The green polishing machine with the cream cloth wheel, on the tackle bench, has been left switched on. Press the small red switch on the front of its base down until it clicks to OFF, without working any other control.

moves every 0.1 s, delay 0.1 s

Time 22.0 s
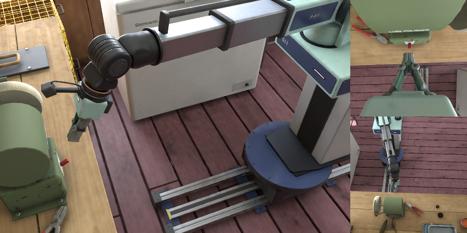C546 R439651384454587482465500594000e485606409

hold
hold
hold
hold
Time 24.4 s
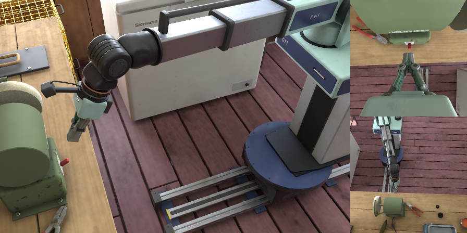C546 R439651384453587482465500594000e485606409

hold
hold
R494509499
R488518498
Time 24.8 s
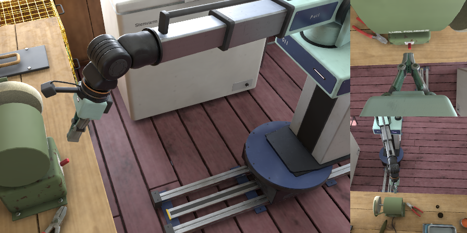C546 R439652384453587482465500594000e485606409

R482529496
R481535496500499500500
R485536497
R489532498
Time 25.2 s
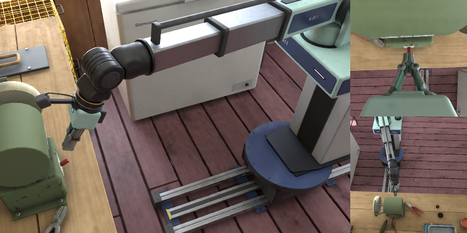C546 R433661383454587482464500593000e480615408

R494527499
R497521500
R499518500
R500516501
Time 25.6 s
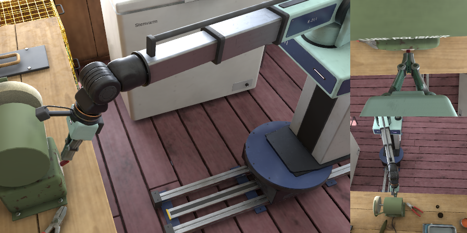C546 R432669383454587482464500593000e478622408

R500514500
R498514499
hold
hold
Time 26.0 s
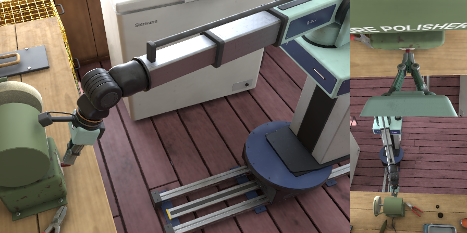C546 R432673383454587482464500593000e478625408

hold
hold
hold
hold
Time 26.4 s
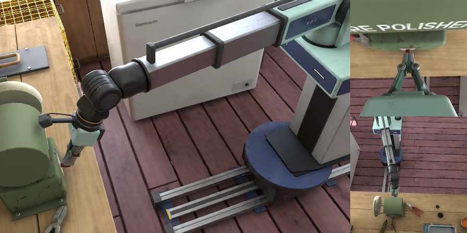C546 R432673383454587482464500593000e478625408

R505492502
R511484504500500500540
R521471508500500500540
R529462511500500500540
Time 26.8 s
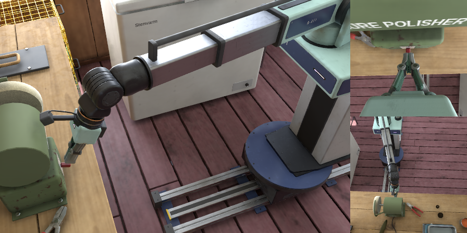C546 R434669384454587482464500593000e481622409

R536455514500500500540
R541454515500500500540
R541457515501500500540
R539462514501500500540
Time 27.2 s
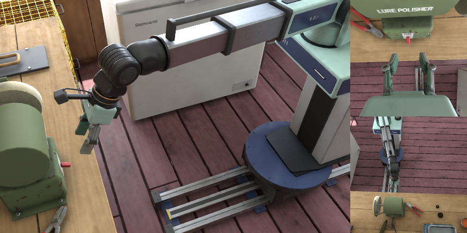C546 R446655388453587482464500593077e492610413

R532471512500500500520
R525478509500500500500
R515488506
hold
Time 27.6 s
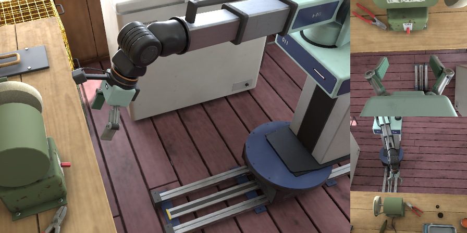C546 R455647392453587482464500593096e501603417

R502498501
hold
hold
hold
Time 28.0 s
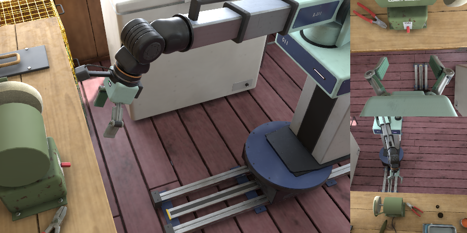C546 R456647392453587482464500593096e502603417

hold
hold
hold
hold
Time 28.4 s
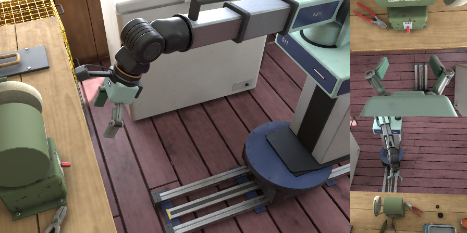C546 R456647392453587482464500593096e502603417

hold
hold
hold
hold
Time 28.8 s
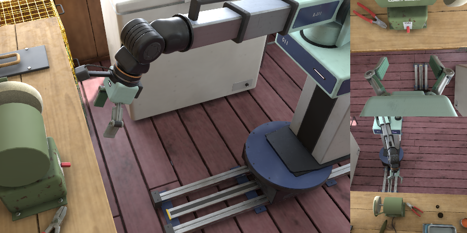C546 R456647392453587482464500593096e502603417

hold
hold
hold
hold
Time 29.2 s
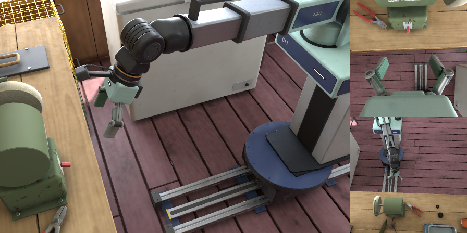C546 R456647392453587482464500593096e502603417

hold
hold
hold
hold
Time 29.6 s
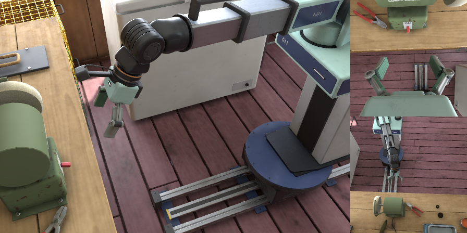C546 R456647392453587482464500593096e502603417

hold
hold
hold
hold
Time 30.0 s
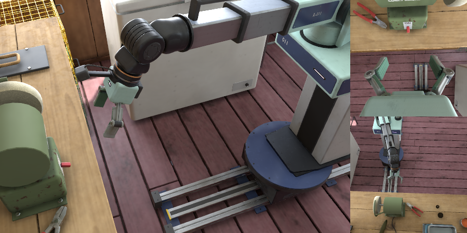C546 R456647392453587482464500593096e502603417

hold
hold
hold
hold
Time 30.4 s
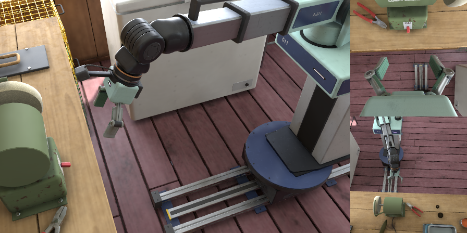C546 R456647392453587482464500593096e502603417

hold
hold
hold
hold
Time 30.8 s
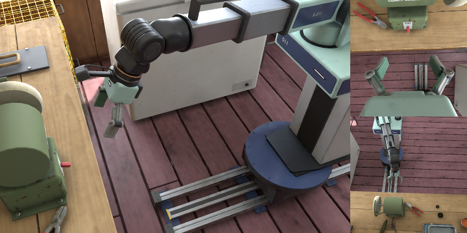C546 R456647392453587482464500593096e502603417

hold
hold
hold
hold
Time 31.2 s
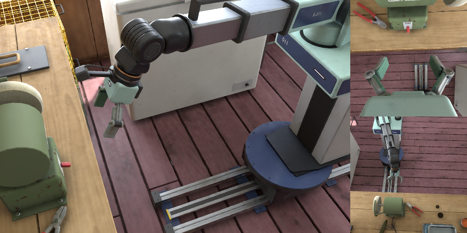C546 R456647392453587482464500593096e502603417

hold
hold
hold
hold
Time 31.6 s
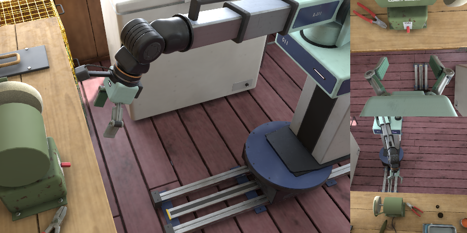C546 R456647392453587482464500593096e502603417

done
